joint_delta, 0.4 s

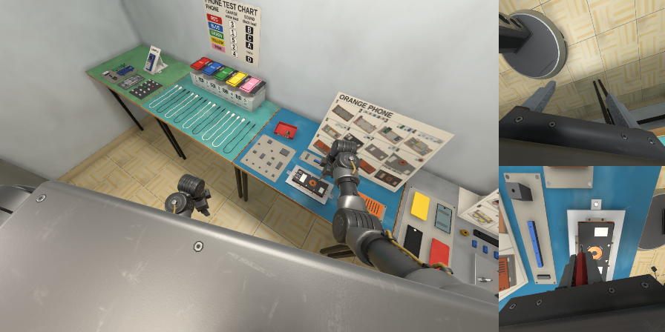R joints 30 -1 -2 60 1 -90 -81, 595 -235 94, 0 0 -100, -99 12 0, 16. L joints -14 -7 17 110 -25 -96 -46, 309 287 63, 0 0 -100, 80 60 0, 94. Torso joints 945. Base. Camera 115 18 841, 50 13 -86, 26 -97 0

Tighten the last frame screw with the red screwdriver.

R523471481452791526750484 L501501499499500500501500 B500500500
